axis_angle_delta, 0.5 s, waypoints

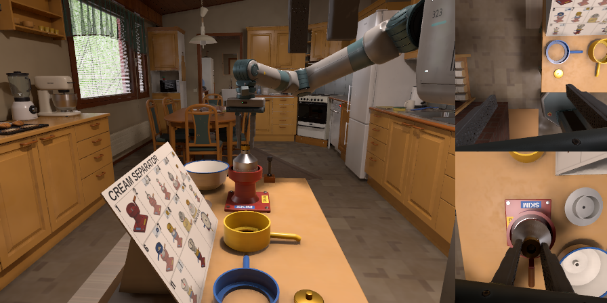R 551 -361 218, 0 0 -100, 95 -30 0, 34. L 554 320 494, 0 0 -100, 0 -100 0, 128. Base. Camera 674 667 449, -6 -97 -24, -100 6 -1

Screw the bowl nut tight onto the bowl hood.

right position: 0.0 0.0 0.0; rotation: 0.00 0.01 -1.00 9.8; gripper: 4.8
left position: 0.0 0.0 0.0; rotation: -0.95 -0.31 -0.05 0.1
base: 0.0 0.0 0.0
